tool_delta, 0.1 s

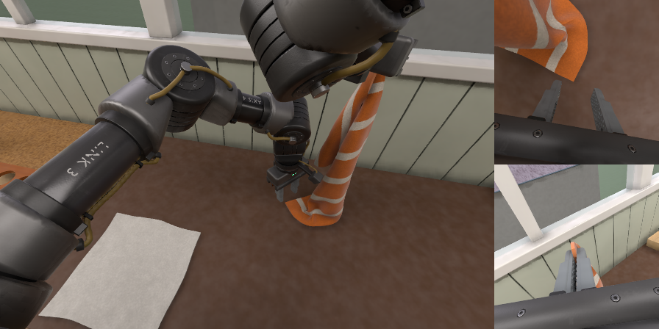R 231 144 416, 65 26 71, 74 0 -68, 3. L 120 555 421, 10 99 0, -84 9 -54, 43. Base. Head 9 46. Camera 627, 0 72 70, 100 0 0

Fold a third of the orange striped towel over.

R500500500500500500501 L500500500 B500500500
